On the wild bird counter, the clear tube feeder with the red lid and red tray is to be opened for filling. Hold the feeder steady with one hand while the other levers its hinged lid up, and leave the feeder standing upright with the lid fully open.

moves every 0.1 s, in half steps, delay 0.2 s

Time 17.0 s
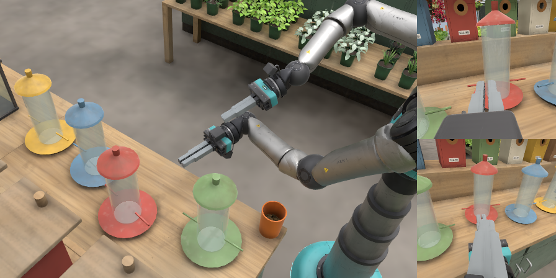C545 R515678449416534458455500589000e612633516 L488706431421507439439500579000e574690413

L461504479500512500540
L443504467500514500540
L433506463500516500540
L432506461500516500540
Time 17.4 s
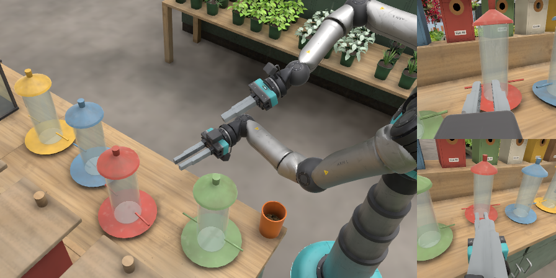C545 R515678449416534458455500589000e612633516 L484706428418507443442500582020e573690410

L435506464500516500540
L445504471500516500533
L456504477499516503500
L473504487500512500500
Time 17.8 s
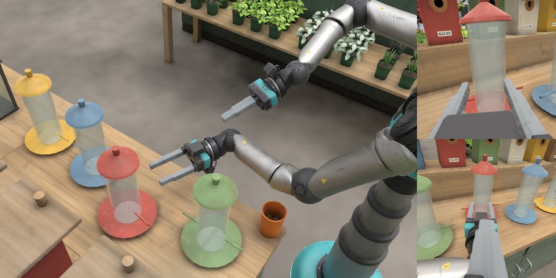C545 R515678449416534458455500589000e612633516 L470708420412508452452500588056e567690401

hold
L500498500500502500500
hold
L499500498
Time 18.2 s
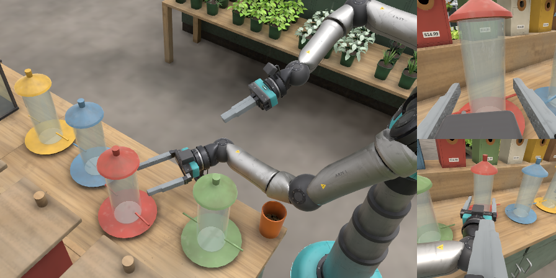C545 R515678449416534458455500589000e612633516 L463708417409507460460500591080e565689396

L483500490
L459500478
L445500473
L446500475
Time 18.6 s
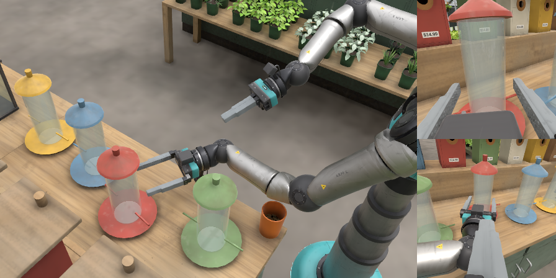C545 R515678449416534458455500589000e612633516 L462708416409507460460500592080e565689396

L450500479
L455500484
L469500489
hold
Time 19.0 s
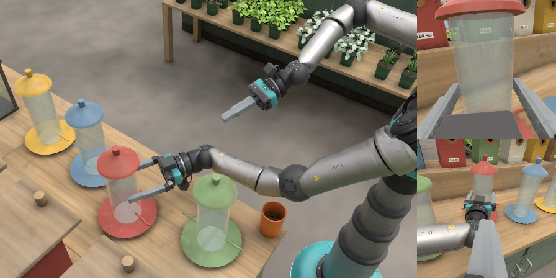C545 R515678449416534458455500589000e612633516 L450708410409507460460500591080e558682399

hold
L500500500500500500460
L500500500500500500460
L501500502500500500460
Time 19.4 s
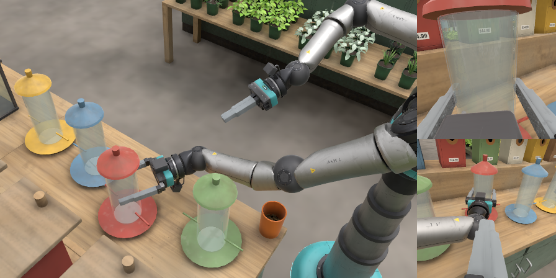C545 R515678449416534458455500589000e612633516 L447708409409507460460500592080e555678402

L500500500500500500490
L500500500500500500490
L500500500500500500490
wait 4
L503492503
L509484507500498500500
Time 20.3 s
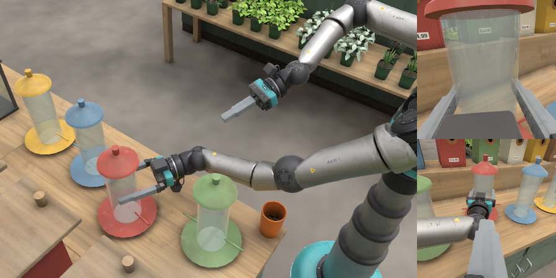C545 R515678449416534458455500589000e612633516 L447708409409507460460500592074e555678402

L528480521500494500500
L548484537500490500500
L559490543501490502500
L562492541501490502500
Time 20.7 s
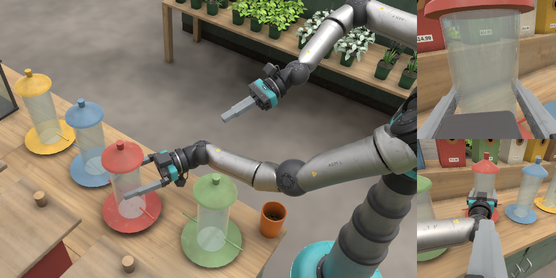C545 R515678449416534458455500589000e612633516 L451706412410508457457500590074e557680401

L567498537500488500500
L571498536498488501500
L574498532499488503500
R499502498 L577500529501488502500
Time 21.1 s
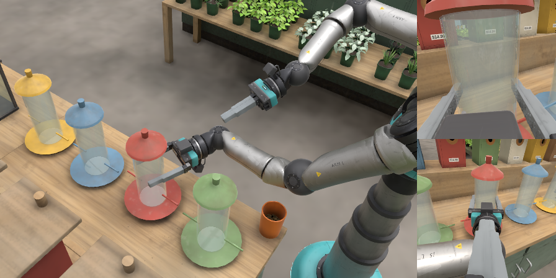C545 R515678449416534458455500589000e612633516 L465705421414508450450500586074e563685405

R491508495 L581502527500490500500
R484514492 L580506526500490500500
R477524486 L559512517499492503500
R471530486 L534514510499494503500
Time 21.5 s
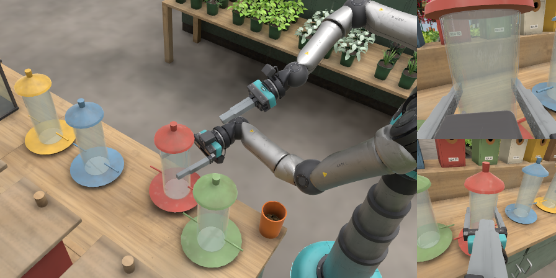C545 R513680448416534458455500589000e611633515 L483705428418508443443500582074e571690409

R471528486 L514514503
R476520488 L503508501
R487510495
hold
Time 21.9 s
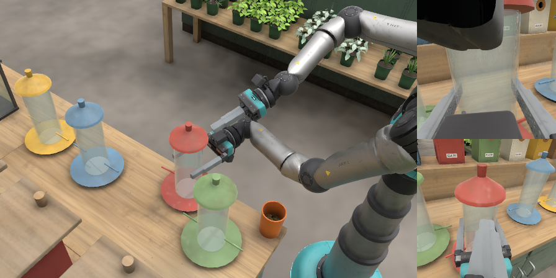C545 R507685445416534458455500589000e607639510 L489708430420506440440500580074e575691412

hold
R500500500
R497502499
R491502493
R485502489
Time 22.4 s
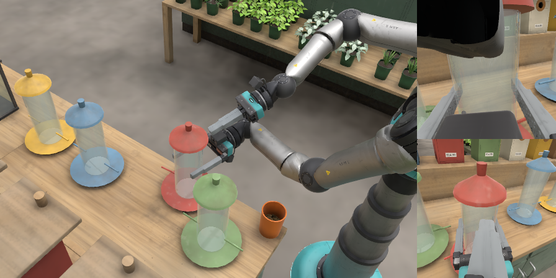C545 R506686445416534458455500589000e606640509 L489708430420506440440500580074e575691412

R481500486
R482498488
R487492490
R491486495
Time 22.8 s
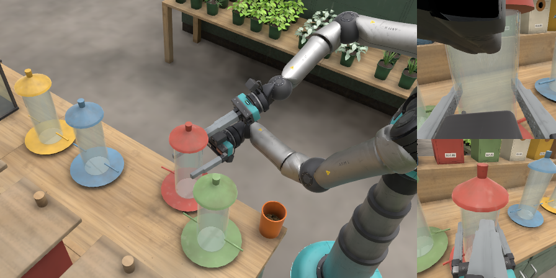C545 R503686442416534458455500589000e604641506 L489708430420506440440500580074e575691412

R494478496
R491474495
R490466491
R488460487
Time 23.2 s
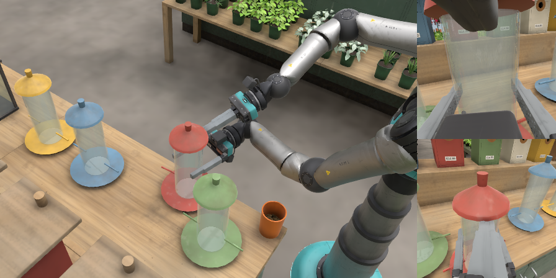C545 R501683441416534458455500589000e602638504 L489708430420506440440500580074e575691412

R485456485499500503500
R479454481499500507500
R476456473497500508500
R473462466495500509500
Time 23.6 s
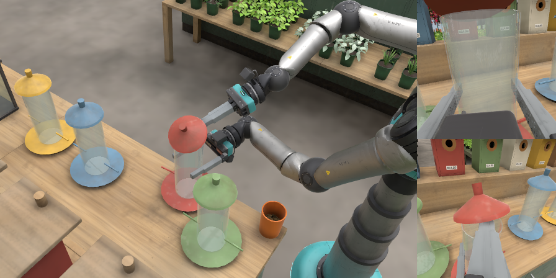C545 R498674438415533458455500589000e600631502 L489708430420506440440500580074e575691412

R471466460494500511500
R470472458494500511500
R469482457494500511500
R471490456495500513500
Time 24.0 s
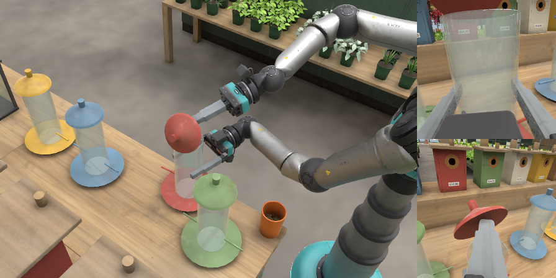C545 R492665430413525456455500589000e596631496 L489708430420506440440500580074e575691412

R478498463496500510500
R484502472496500506500
R486504477498500505500
R489504483
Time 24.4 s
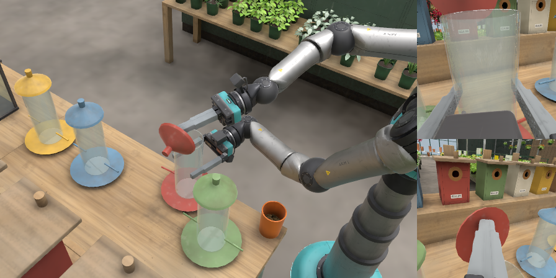C545 R487664422412516456455500589000e593639488 L489708430420506440440500580074e575691412

R494504492499500503500
R499502498
R509498507
R523496519
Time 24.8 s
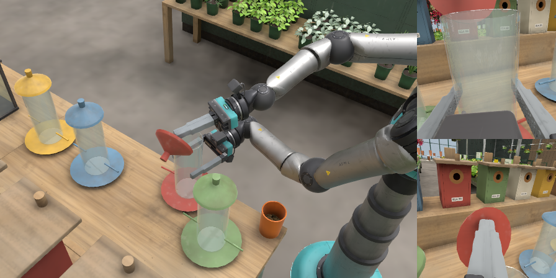C545 R485664419411514456455500589000e592643484 L489708429420507440440500580074e575691412

R538492534
R545490542
R529492529
R510498509
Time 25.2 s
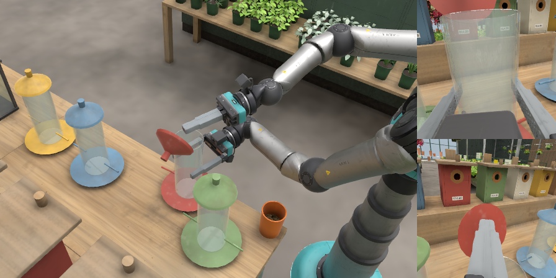C545 R491663424411514456455500589000e595642491 L489708430420506440440500580074e575691412

hold
hold
hold
hold
R519496516 L495496498
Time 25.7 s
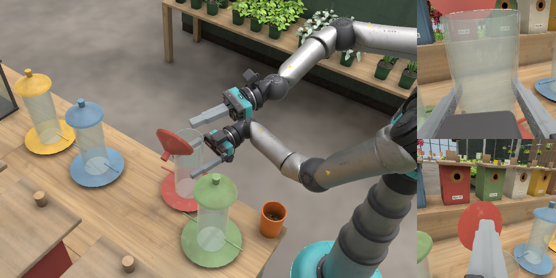C545 R494662426412514455455500589000e597641496 L489708430420506440440500580074e575691412

R542492534 L485488495
R556488546 L452482489500502500500
R561488548 L423482482500506500500
R558488547 L413488473500506500500
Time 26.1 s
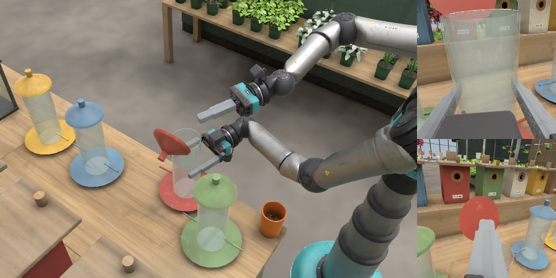C545 R500661431411514456455500589000e600639502 L487707429420507440440500580074e575691412

R554488543500500500540 L419494471500506500500
R544490534500500500540 L427496465500506500500
R531494522500500500540 L434498460500506500500
R515498511500500500540 L440498453500506500500
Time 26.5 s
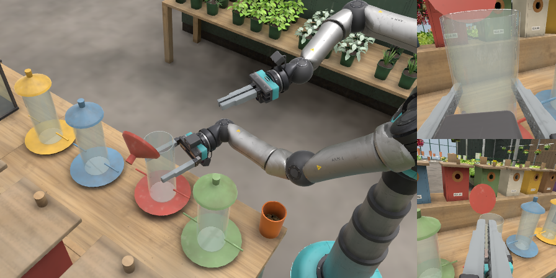C545 R513658441411514456455500590008e611636514 L469705423418507443443500582074e565684411

R504500505500500500540 L446498449
R500500500500498500540 L455502443500504500500
R500500500500498500540 L462506444500506500500
L476512458
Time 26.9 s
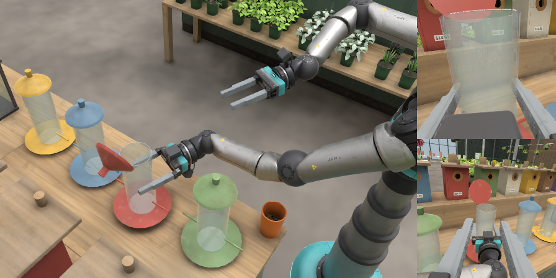C545 R516658444411514456455500589044e614636518 L456705412416507446446500584074e558680408

L490514476
L497510493
L499506498
hold
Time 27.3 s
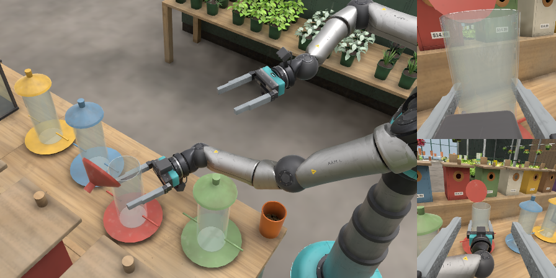C545 R516658444412514455455500589079e615636518 L451708404415507448448500585074e556679403

hold
L501504502500500500510
hold
hold
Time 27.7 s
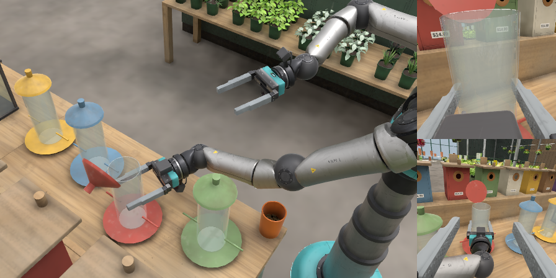C545 R516658444412514455455500589080e615636518 L451708404415507448448500585074e556679403

hold
L503500501
L516500507
L531500517
L551498529
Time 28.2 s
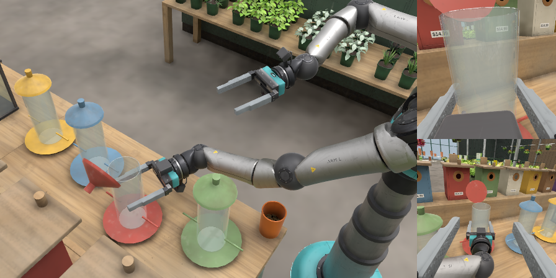C545 R516658444412514455455500589080e615636518 L451709404415507448448500585080e556679404

L566496540
L577492546e541536485
L583486548e540532492
L579486545
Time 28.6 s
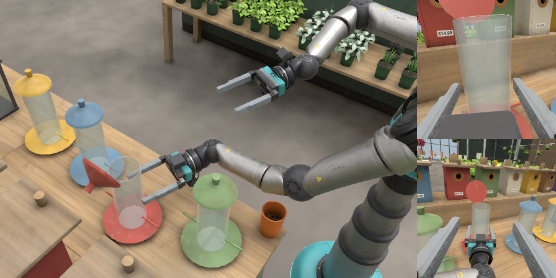C545 R516658444412514455455500589080e615636518 L462708410415507448448500586080e563686401

L569488541
R500500500 L540492524
L512498508
hold
